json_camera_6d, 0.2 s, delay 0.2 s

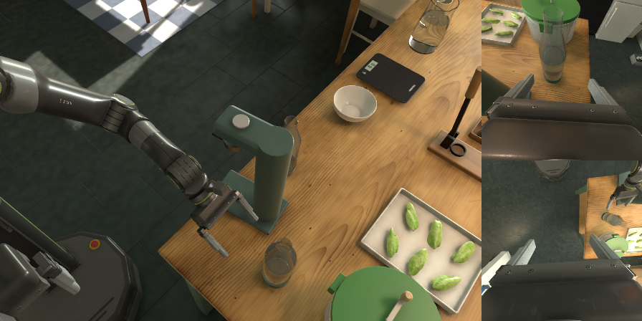R -245 186 433, 0 52 85, 67 -63 39, 110. L -6 183 950, 61 75 26, -62 65 -44, 110. Camera 1097, 0 -52 -85
{"right": {"position": [-0.245, 0.186, 0.433], "rotation": [-0.745, -0.570, 0.347, 0.667, -0.634, 0.392], "gripper": 0.110}, "left": {"position": [-0.006, 0.183, 0.950], "rotation": [0.501, -0.105, -0.859, -0.616, 0.654, -0.439], "gripper": 0.110}}

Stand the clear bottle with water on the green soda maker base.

{"right": {"position": [-0.245, 0.186, 0.433], "rotation": [-0.745, -0.570, 0.346, 0.667, -0.634, 0.392], "gripper": 0.110}, "left": {"position": [0.027, 0.208, 0.997], "rotation": [0.462, -0.130, -0.877, -0.606, 0.676, -0.420], "gripper": 0.110}}
